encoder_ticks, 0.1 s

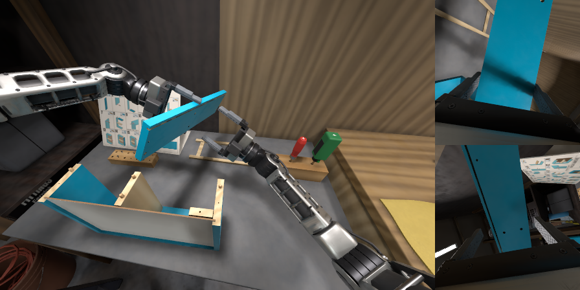R joints 18 17 -32 95 -37 30 -6, 495 12 266, 45 80 40, -3 46 -89, 110. L joints 96 46 -102 84 -24 58 14, 491 83 303, -9 -88 -47, 3 -47 88, 105. Torso joints 465. Base. Head 0 44. Camera 122 0 541, 72 0 -70, 0 -100 0
2250,2243,1688,3123,1627,2390,1983,110,3141,2573,885,3008,1780,2713,2202,105,465,0,0,2048,2048,2550

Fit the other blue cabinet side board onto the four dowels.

2317,2376,1602,3205,1591,2328,2152,110,3164,2571,855,3010,1806,2708,2187,94,463,0,0,2048,2048,2549
